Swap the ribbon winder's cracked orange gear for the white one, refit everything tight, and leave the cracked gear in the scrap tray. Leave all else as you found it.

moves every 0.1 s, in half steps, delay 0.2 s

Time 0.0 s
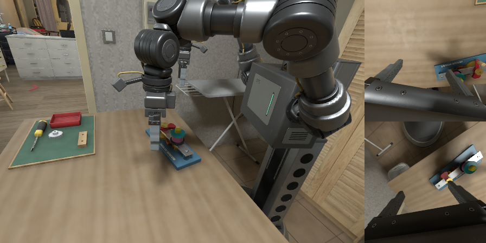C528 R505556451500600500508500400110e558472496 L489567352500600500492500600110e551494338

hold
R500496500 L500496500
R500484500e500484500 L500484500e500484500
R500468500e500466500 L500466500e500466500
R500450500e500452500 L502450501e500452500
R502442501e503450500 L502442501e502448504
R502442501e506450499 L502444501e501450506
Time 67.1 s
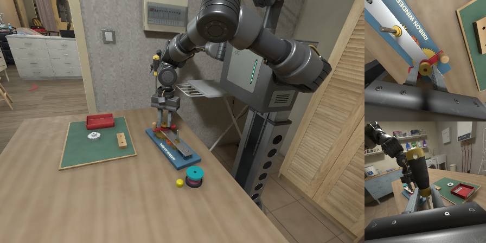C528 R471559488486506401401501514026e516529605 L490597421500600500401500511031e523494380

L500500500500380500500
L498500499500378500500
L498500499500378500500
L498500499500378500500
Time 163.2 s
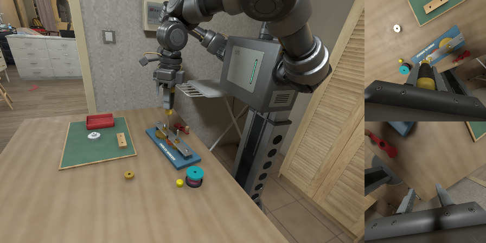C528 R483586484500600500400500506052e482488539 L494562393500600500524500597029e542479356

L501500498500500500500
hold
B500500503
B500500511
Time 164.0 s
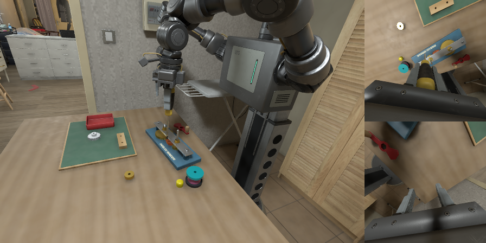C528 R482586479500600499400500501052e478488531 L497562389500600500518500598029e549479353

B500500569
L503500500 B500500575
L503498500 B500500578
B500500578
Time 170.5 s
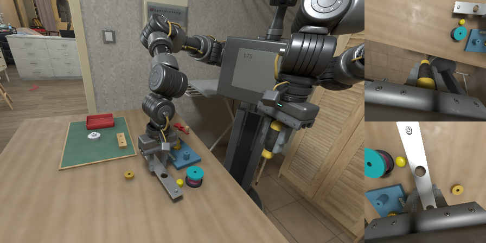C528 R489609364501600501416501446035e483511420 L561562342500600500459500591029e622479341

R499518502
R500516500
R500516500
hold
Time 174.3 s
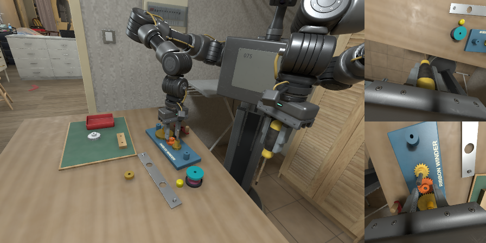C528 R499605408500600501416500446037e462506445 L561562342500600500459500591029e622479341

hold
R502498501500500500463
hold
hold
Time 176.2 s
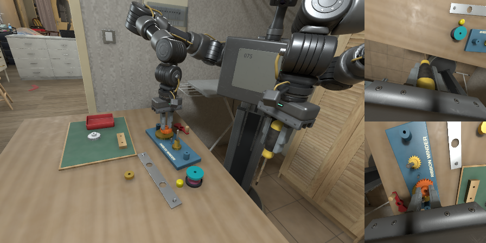C528 R487594413500600500415500447019e457498462 L561562342500600500459500591029e622479341

R386506546502506501500e477516577
R384504545500506503500e483514569
R387504545499506502500e486514564
R384506545499506502500e489516553
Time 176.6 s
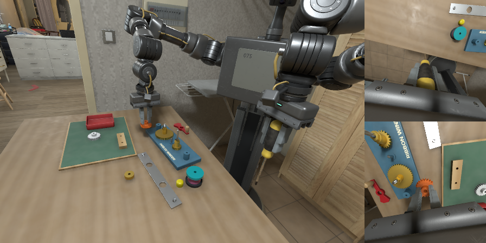C528 R464595421500600500413501451019e452501477 L561562342500600500459500591029e622479341

R384506545500506500500e492514546
R384506545502506501500e495512531
R384506545502506501500
R385506544500506503500e493526517
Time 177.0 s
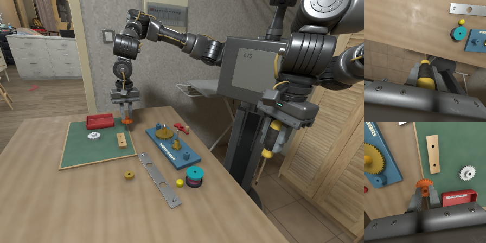C528 R442596430501600500411501454019e450504487 L561562342500600500459500591029e622479341

R395504541500506503500
R407504537500506503500
R431504527
R455502515500502500500
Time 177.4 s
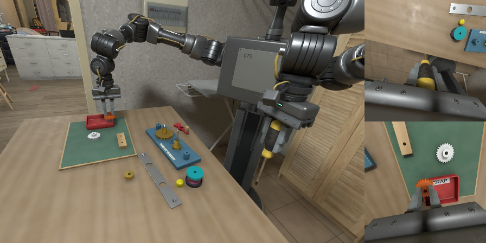C528 R420597438500600500409500458019e449508488 L561562342500600500459500591029e622479341

R478500507
R490500503
hold
hold
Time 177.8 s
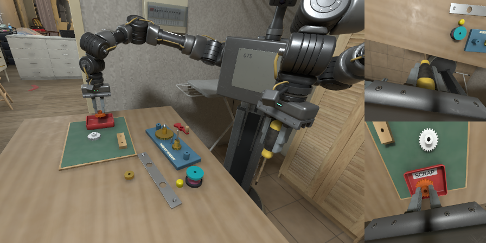C528 R412597441500600500409500459019e449509487 L561562342500600500459500591029e622479341

R500500500
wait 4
R501498498
hold
hold
hold
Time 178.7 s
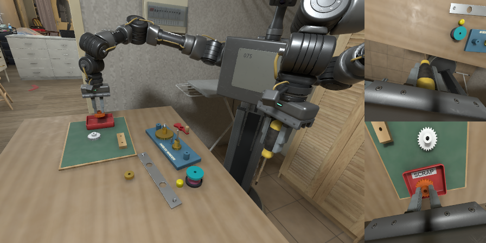C528 R412598441500600500409500459019e449509486 L561562342500600500459500591029e622479341

R500518503
R498536503499502502500
R497550505e493536503
R498548503e493540503
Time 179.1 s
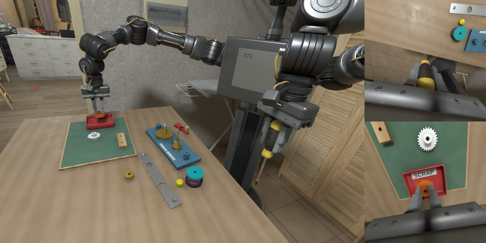C528 R412601442500600500409500459019e448511486 L561562342500600500459500591029e622479341

R498538503e496530499
R499526502500500500500
hold
hold
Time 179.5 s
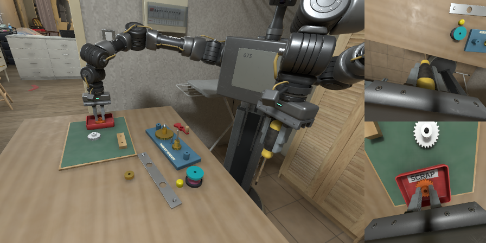C528 R411609442500600500408500460019e447516486 L561562342500600500459500591029e622479341

hold
hold
R500500500500500500519
hold
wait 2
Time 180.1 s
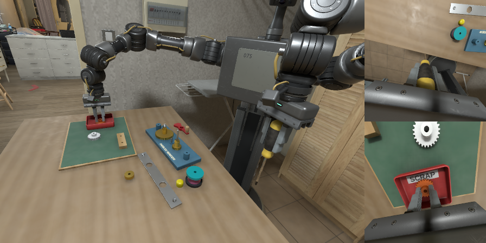C528 R411609442500600500408500460025e447517486 L561562342500600500459500591029e622479341

hold
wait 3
R502480501
R503460495
R506448470
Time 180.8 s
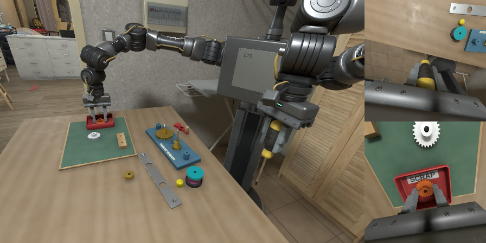C528 R411608442500600500408500460038e447516486 L561562342500600500459500591029e622479341

R513454440
R515478410
R517506397
R518522400
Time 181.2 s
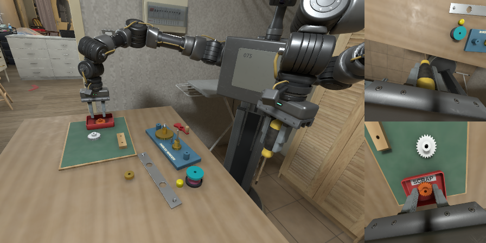C528 R413600432500600500408500460038e449512479 L561562342500600500459500591029e622479341

R515522413
R512516438
R507510459
R505504479
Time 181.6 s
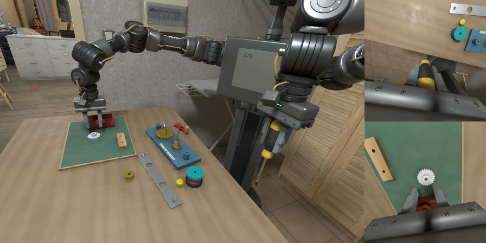C528 R416604415500600501408500460038e453516461 L561562342500600500459500591029e622479341

R501500491
R500500497
hold
hold
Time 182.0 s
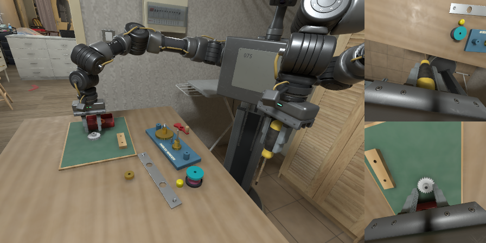C528 R416605412500600500408500460038e454517458 L561562342500600500459500591029e622479341

hold
R498512503
R494524505
R494530505
R499524502
R501514498
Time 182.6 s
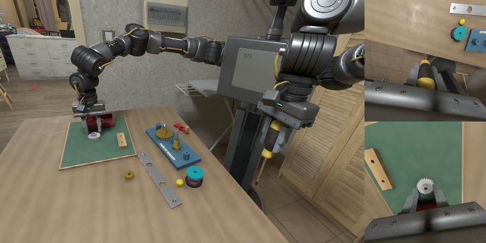C528 R416608413500600500408500460038e453519458 L561562342500600500459500591029e622479341

hold
hold
R502498501500500500462
hold
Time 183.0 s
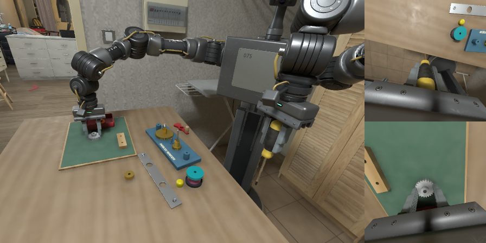C528 R416610412500600500408500460038e454520457 L561562342500600500459500591029e622479341

hold
hold
hold
hold
hold
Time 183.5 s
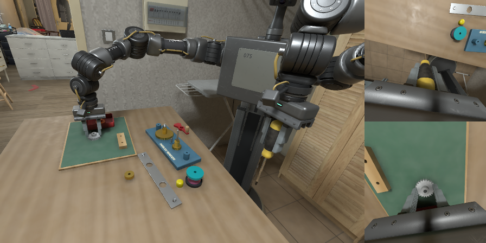C528 R416610413500600500408500460038e453520458 L561562342500600500459500591029e622479341

hold
hold
hold
hold
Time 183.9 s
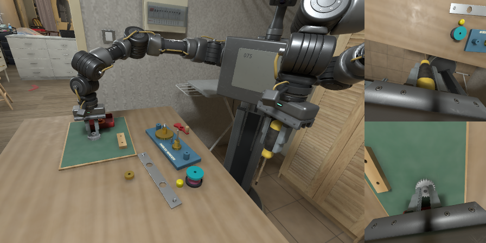C528 R416610413500600500408500460019e453520458 L561562342500600500459500591029e622479341

hold
R500478500
R506454499
R531434498
R566436498500498500500
R598458496500496500500
R617484495
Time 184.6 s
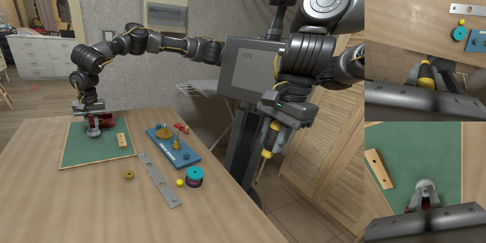C528 R419601412499600500408500460019e453513462 L561562342500600500459500591029e622479341

R623500492501496498500e496486527
R627504490500494497500
R629502491e504484498
R628502493501496498500e509480484
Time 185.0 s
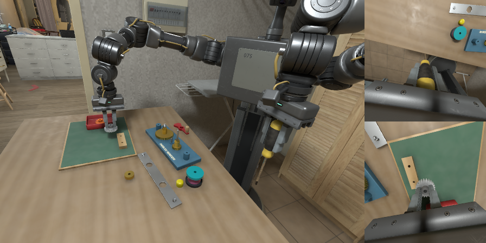C528 R441598411499600500410499457019e452509468 L561562342500600500459500591029e622479341

R628502493501496498500e513478472
R628504493501494498500
R629502491
R628504493501496498500
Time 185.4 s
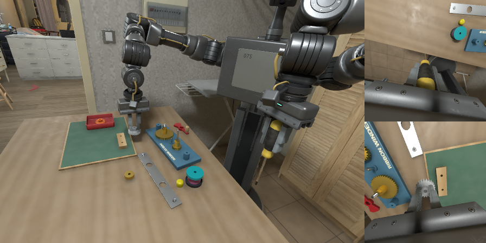C528 R466598410499600500411499454019e454506464 L561562342500600500459500591029e622479341

R621504493500496500500
R608504493500496500500
R580506495
R551508497500498497500
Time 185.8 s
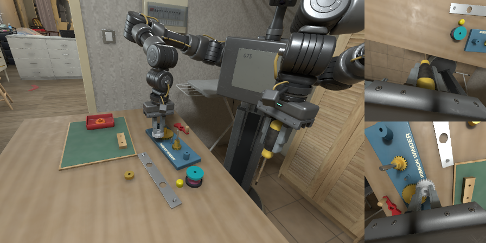C528 R490599408499600500412499452019e458506452 L561562342500600500459500591029e622479341

R522508501
R507504500
hold
hold
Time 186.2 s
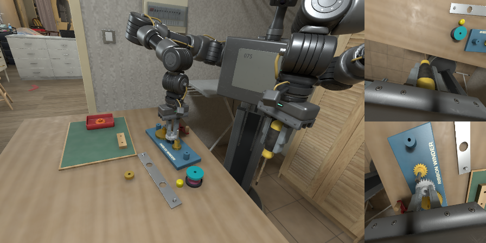C528 R499600408500600500413500451019e460507448 L561562342500600500459500591029e622479341

hold
hold
hold
hold
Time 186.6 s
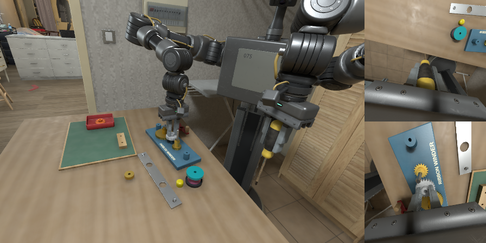C528 R499600408500600500413500451019e460507448 L561562342500600500459500591029e622479341

R500508500
R500516500
R500522500
R500522500
R500522500
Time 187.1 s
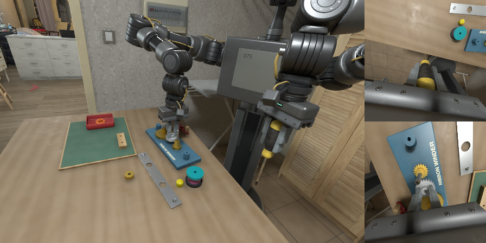C528 R499603408500600500413500451019e460509447 L561562342500600500459500591029e622479341

R500520500
R500512500e505500493
Re502498497
hold
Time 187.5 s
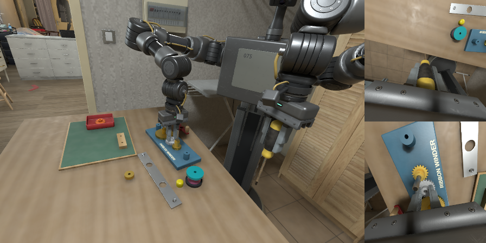C528 R499606408500600500413500451019e460511446 L561562342500600500459500591029e622479341

hold
hold
R500502500502500501519
hold
hold
